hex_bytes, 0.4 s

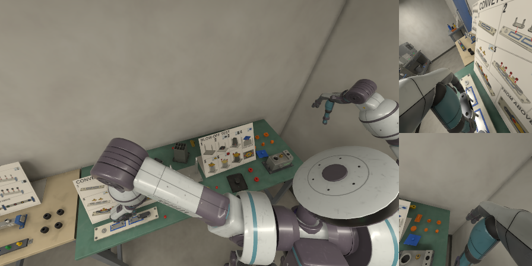R 696 671 792, 0 100 0, 6 0 100, 119, tips 21 -14 152, 30 130 154, 6 130 155. L -402 1066 352, 1 100 0, 92 -1 40, 49, tips 21 -10 153, 21 -104 155, 8 -56 78. Base. Camera 2012, 1 73 68, 100 -1 0

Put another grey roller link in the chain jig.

8008008008008008000008008008008008008008008008008017988B37F57FC85CB668008008007FF7E980A800800800800800800
